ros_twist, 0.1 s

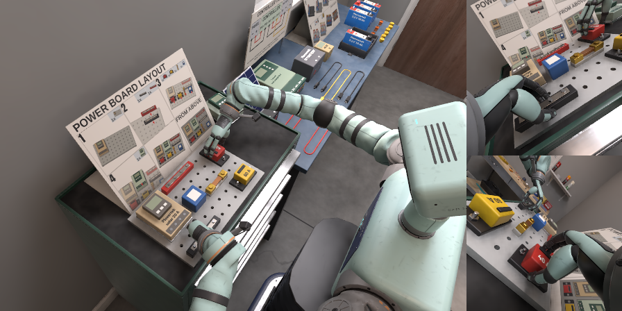R 558 -79 46, 0 31 -95, -1 95 31, 46, tips 13 9 105, 18 66 105, 3 67 105. L 418 161 34, 0 -34 -94, -100 0 0, 19, tips 13 -24 104, 18 -55 104, 3 -56 105. Base. Camera 221 463 830, 28 -56 -78, -83 -55 10

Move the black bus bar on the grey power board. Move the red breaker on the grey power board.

right_twist: {linear: {x: 0.000, y: 0.000, z: 0.000}, angular: {x: 0.00, y: 0.00, z: 0.00}}
right_gripper: {position: 0.030}
right_thumb: {thumb_x: 0.000, thumb_y: 0.000, thumb_z: 0.000}
right_index: {index_x: 0.001, index_y: -0.035, index_z: -0.005}
right_middle: {middle_x: 0.000, middle_y: -0.035, middle_z: -0.004}
left_twist: {linear: {x: 0.000, y: 0.000, z: 0.000}, angular: {x: 0.00, y: 0.00, z: 0.00}}
left_gripper: {position: 0.003}
left_thumb: {thumb_x: -0.006, thumb_y: -0.010, thumb_z: -0.002}
left_index: {index_x: -0.005, index_y: 0.011, index_z: -0.001}
left_middle: {middle_x: 0.000, middle_y: 0.026, middle_z: -0.005}
cmd_vel: {linear: {x: 0.000, y: 0.000}, angular: {z: 0.00}}
